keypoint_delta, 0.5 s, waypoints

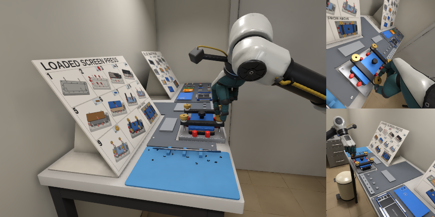R 156 175 462, 0 100 0, 0 0 100, 15, tips 14 25 124, 16 66 126, 6 45 63, -10 43 56, -22 42 51. Base. Camera 240, -2 31 95, 100 6 0

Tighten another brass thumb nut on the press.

R467485554531501511470501491t501498500i499505499m500499510r500496509l501497507
